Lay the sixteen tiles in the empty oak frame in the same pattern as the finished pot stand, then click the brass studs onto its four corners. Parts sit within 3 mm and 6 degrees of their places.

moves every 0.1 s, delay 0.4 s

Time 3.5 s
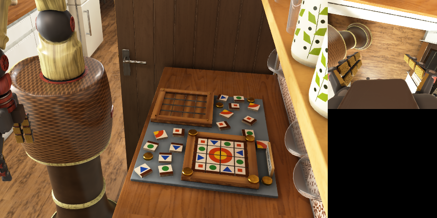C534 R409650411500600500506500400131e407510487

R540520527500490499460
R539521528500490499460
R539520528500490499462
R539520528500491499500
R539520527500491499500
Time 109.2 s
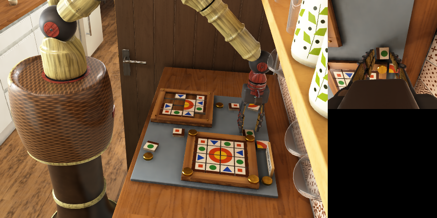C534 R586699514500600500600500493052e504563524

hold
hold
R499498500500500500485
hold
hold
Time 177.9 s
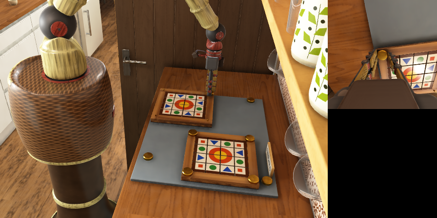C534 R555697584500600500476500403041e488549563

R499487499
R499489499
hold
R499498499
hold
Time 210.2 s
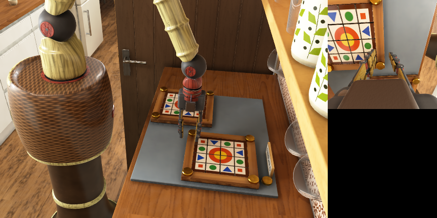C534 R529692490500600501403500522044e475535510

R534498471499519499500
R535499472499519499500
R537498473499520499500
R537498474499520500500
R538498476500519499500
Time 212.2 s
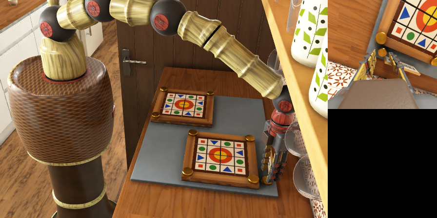C534 R589696449500600500472500596044e503581490

hold
R497497502
R497497503
R498497503
hold
hold
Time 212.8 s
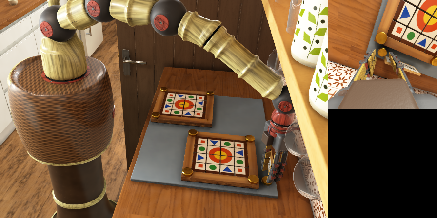C534 R589696449500600500472500596044e502580490

hold
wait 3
R499502501
R499507500
R499512500
R499513500
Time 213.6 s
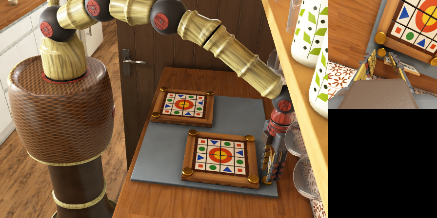C534 R589696450500600500472500596044e502580490

R498510501
R497506501
R498501501
hold
hold
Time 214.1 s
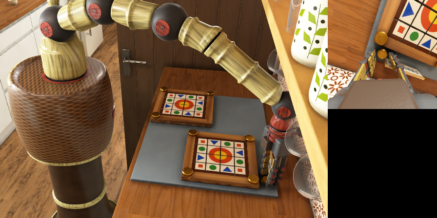C534 R589702449500600500472500596044e503585490

R499497501500500500480
hold
hold
hold
hold
R498498502
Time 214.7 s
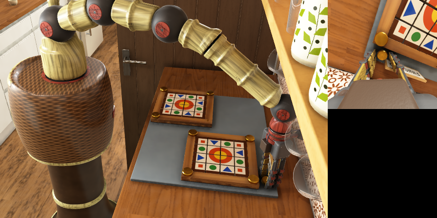C534 R589703449500600500472500596044e503586490

hold
hold
hold
hold
R498497501
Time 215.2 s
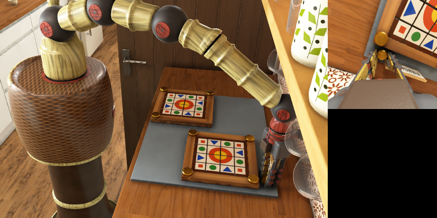C534 R589703449500600500472500596034e503586490

R498493499
R498488498
R496481498
R493477501
R485476504500497500500
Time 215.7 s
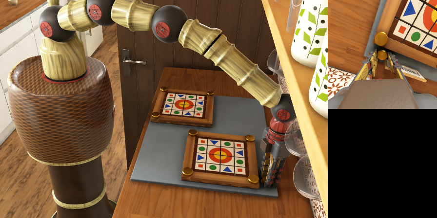C534 R589702449500600500472500596034e503585490

R477479507500495500500
R467486513500493500500
R460493519500491501500
R458497527500490501500
R461497533500489501500
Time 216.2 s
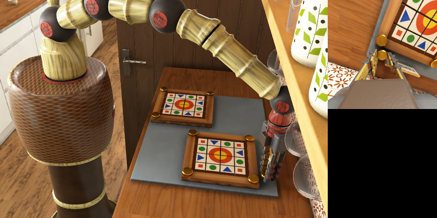C534 R583693450500600500469500595034e499572490

R465497538500489501500
R469498542501489501500
R474498545501489501500
R477498547500489500500
R481497548500489500500
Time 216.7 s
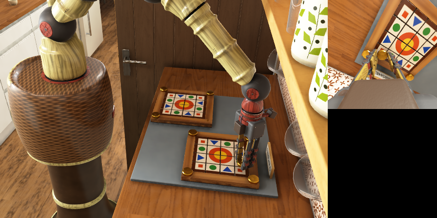C534 R563691464500600499451501587034e490553498

R483498550501489501500
R486498550501489501500
R489498550501490500500
R490498551501490500500
R492498551500489500500
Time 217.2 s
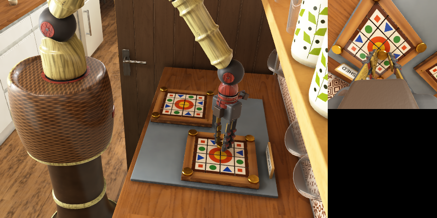C534 R551691490500600499434500575034e485543511

R493498549500489500500
R495499546501490500500
R496501538501492500500
R498502528501494500500
R499502516
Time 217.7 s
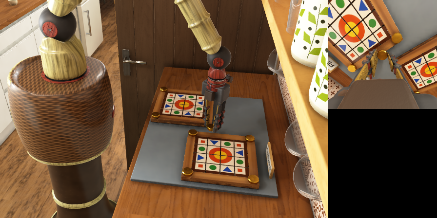C534 R547691517500600499421501561034e484539526

R499501506501499500500
R499500501
hold
hold
hold
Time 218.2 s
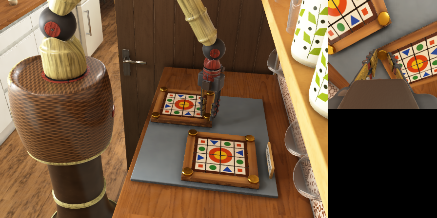C534 R546693530500600500415500553034e484539533

hold
R500499499
R500499498
hold
hold
hold
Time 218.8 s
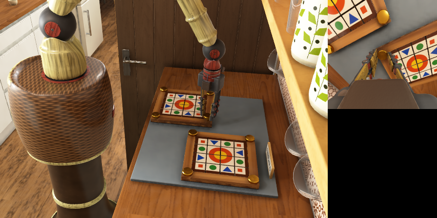C534 R546694530500600500415500553034e484540533

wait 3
R499502498
R499505498
R499506498
R499504499
R498504499
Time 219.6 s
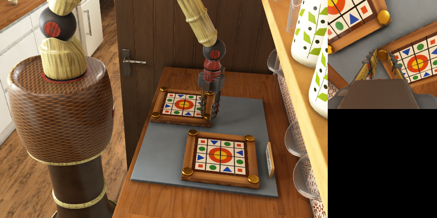C534 R546695530500600500415500553034e485540532

R498503499
hold
hold
R499500500500500500510
R499500500500500500507
